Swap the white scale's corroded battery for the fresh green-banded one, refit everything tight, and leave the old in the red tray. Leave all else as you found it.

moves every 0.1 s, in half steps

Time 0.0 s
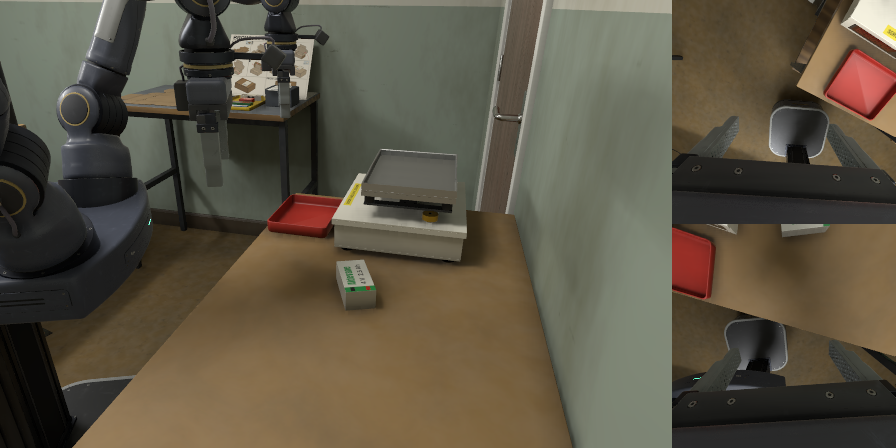C525 R456553407500600500513500401110e384474380 L469553511500600500514500401110e394478529

R497498500 L497498500
B504502496
B514506485
R502500501 B527511469
B539515455
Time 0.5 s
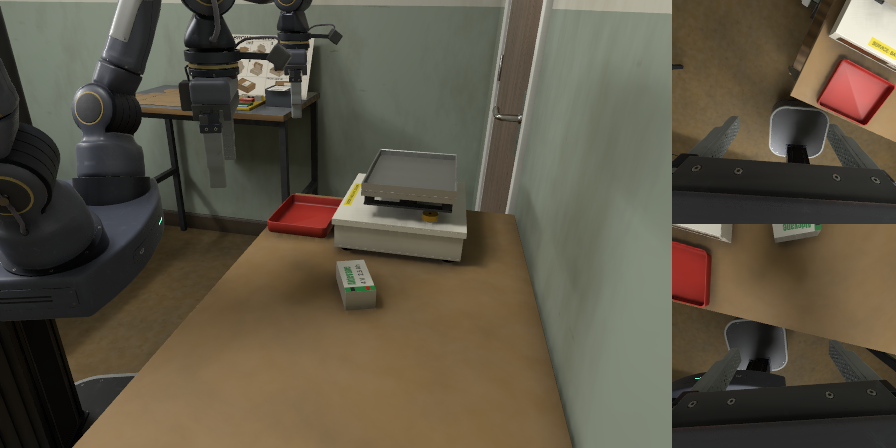C525 R458553405500600500509500400110e386474382 L476553509500600500509500400110e403478530

B548518446
B554519441
L500500500 B556520438
B554519440
B548518445
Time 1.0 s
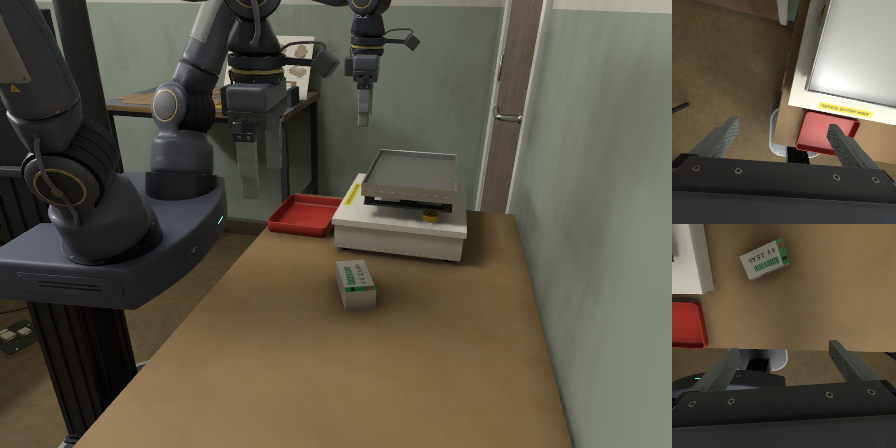C525 R474553396500600500485500401110e397474390 L517553492500600500485500401110e446478530

B540515455
B527510470
B514505484
hold
hold
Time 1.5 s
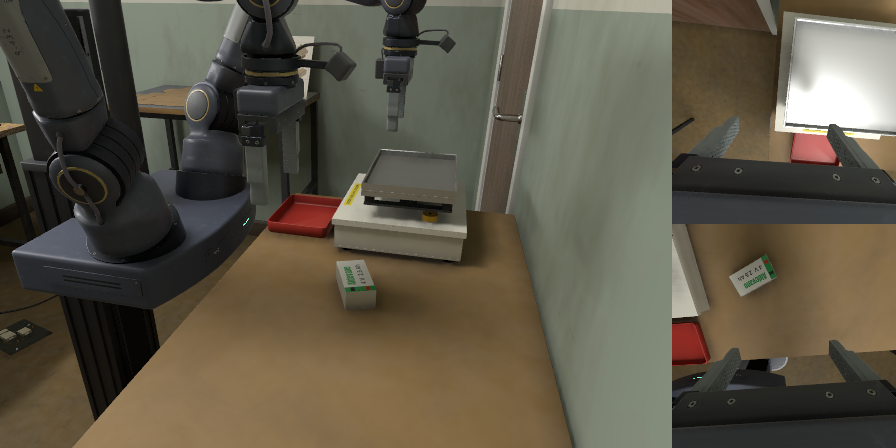C525 R478553391500600500477500403110e402474392 L528553484500600500477500403110e464478527

hold
hold
hold
hold
hold
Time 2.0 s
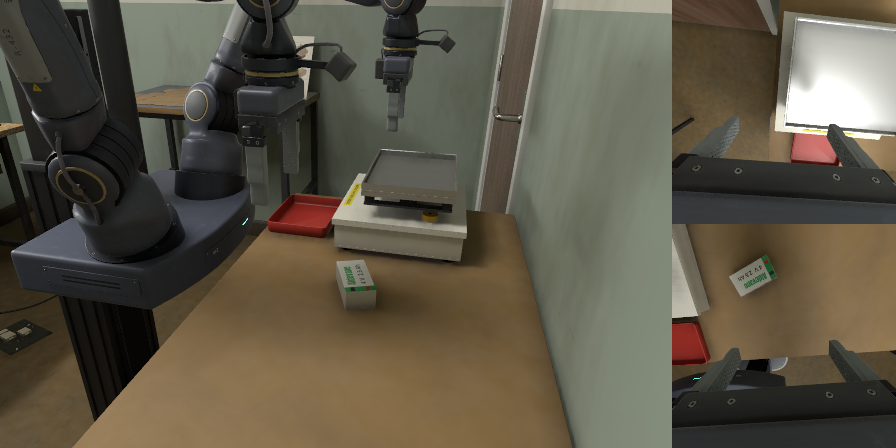C525 R478553391500600500477500403110e402474392 L528553484500600500477500403110e465478527

R508500509500500500460
R522500518500500500460
R540502533500500500460
R557502547
R576504559500500500460
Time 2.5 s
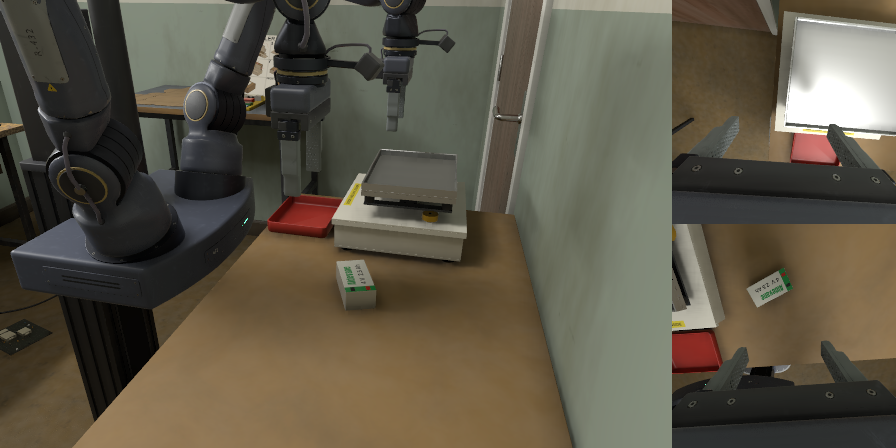C525 R486553398499600500477500403091e411475392 L528553484500600500477500403110e465478527

R586504568500500500460
R591504572498500499460
R589504571500500497467 L500500500500500500460
R589504571 L508500496500500500460
R588504567 L521504494500500500460
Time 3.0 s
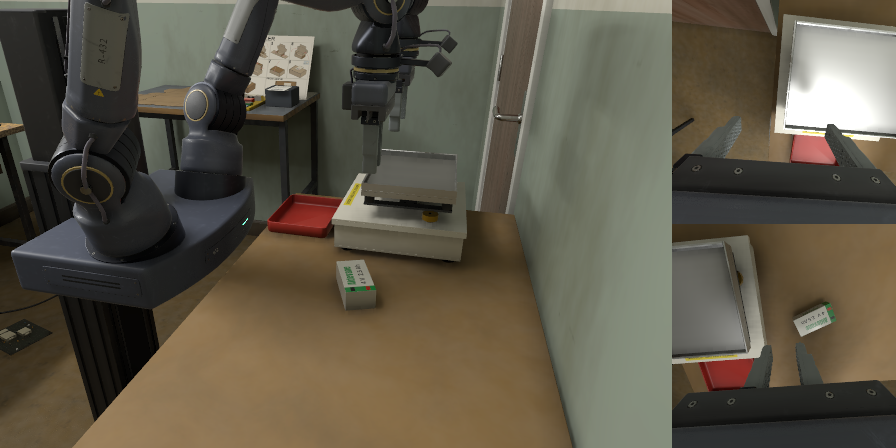C525 R514555418499600500477500403029e437479399 L530554484500600500477500403097e465478527

R580504560 L537508489500502500460
R565504550 L548510485500502500460
R546502538 L543508486500500500460
R528500523 L529506490500500500460
R511498512 L512502495500500497471
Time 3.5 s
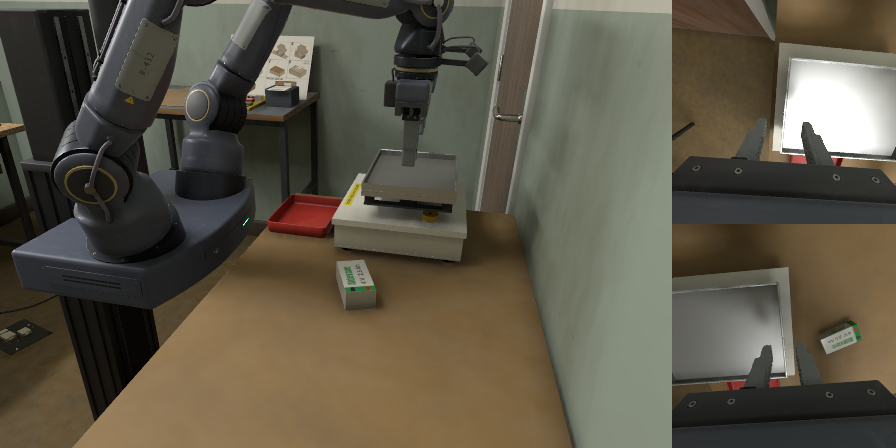C525 R527556429500600500477500403029e453485407 L540556481499600500476500403043e474483521

hold
R498498499500502500500
hold
hold
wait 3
R496498499 L496496499
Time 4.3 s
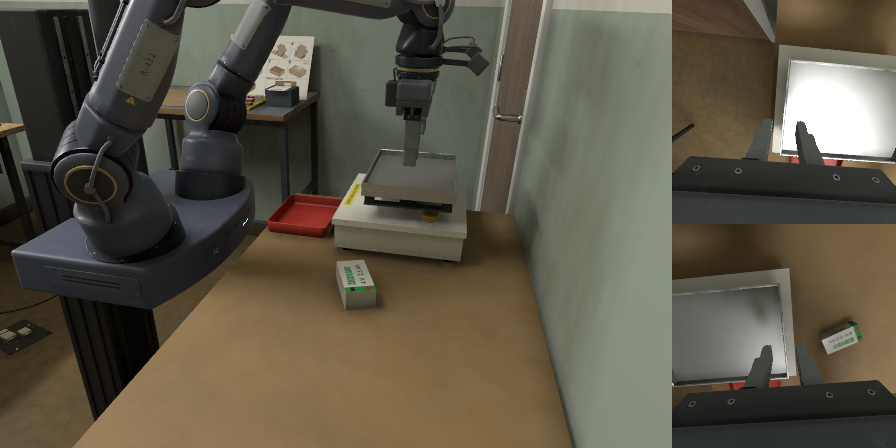C525 R528556429500600500476500403029e453486407 L540556481500600500476500403028e474483521

R494498501
hold
R497498500 L497498500
hold
hold
R498514499 L500514500
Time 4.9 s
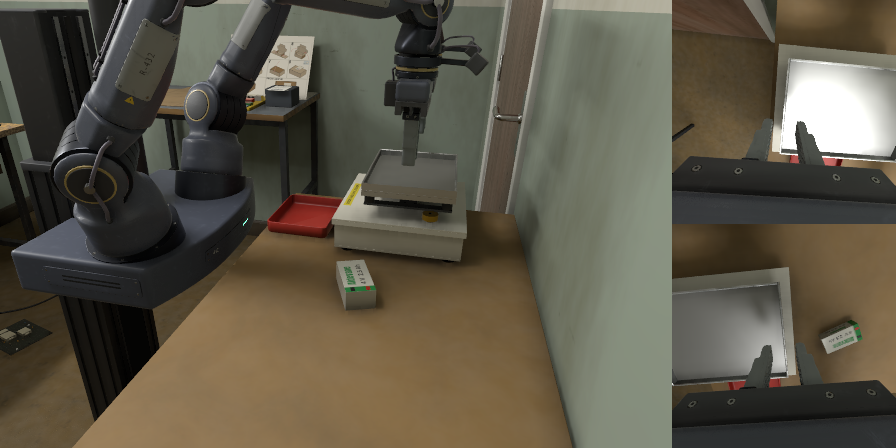C525 R527556429500600500476500403029e453485407 L540556480500600500476500403028e474483521

R498530499 L500530500
R501550498 L500550500
R503556500 L501558498
R501544498 L501544498
R500524497 L500524500
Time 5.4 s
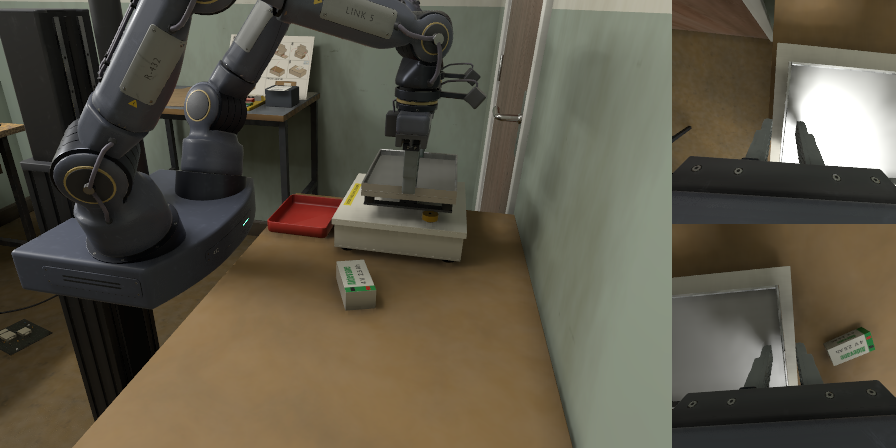C525 R528568429499600500476500403029e456488407 L541568480500600500476500403028e477485520

R497510497 L497510500
R497502500
hold
R497498500500500500472 L497498500500500500472
hold
hold
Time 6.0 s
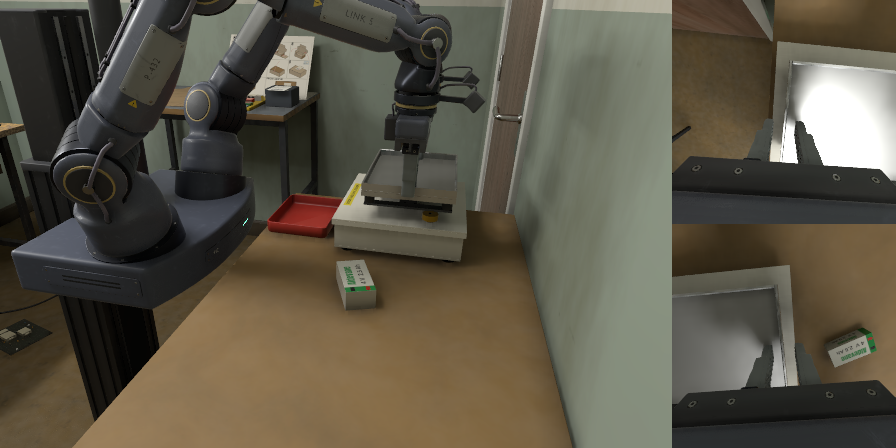C525 R528569429500600500476500403026e456488407 L541569480500600500476500403026e477485520

hold
hold
R498500499 L499498502500500500500
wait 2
R498486499 L499484502
R497470497 L498470499
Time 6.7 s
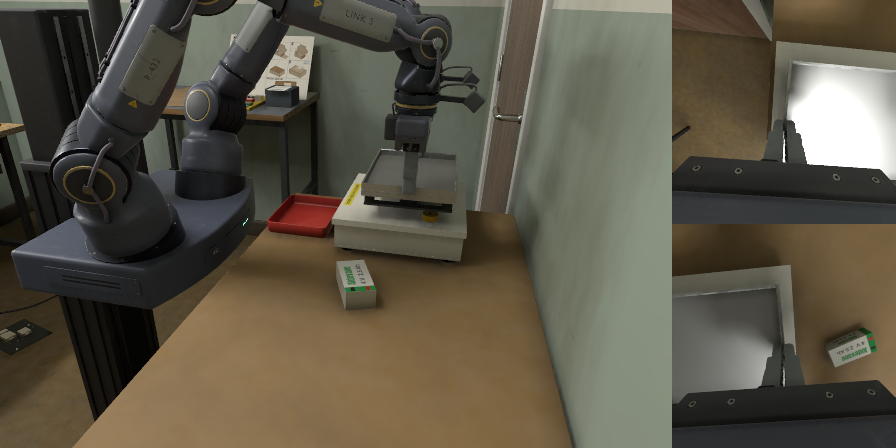C525 R528568429499600500476500403003e456488407 L541568480500600500476500403002e477485520

R490456487 L490456490
R479456472 L479456475
R464472452 L463472454
R451492434 L451490437
R446502424500500500500 L446502427
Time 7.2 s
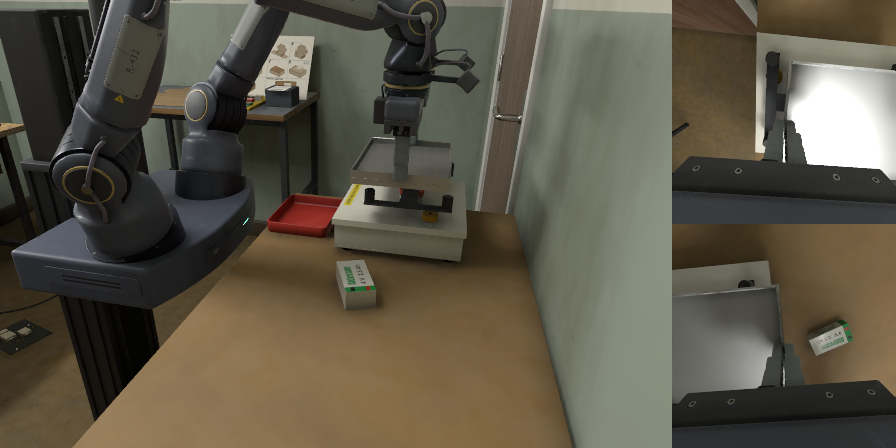C525 R521561420500600500476500403003e447483402 L534561471500600500477500403002e474483517

R444504420 L444504423
R443504422 L443504425
R444504423 L443504427
R444504423 L443506427
R444504423 L444504426
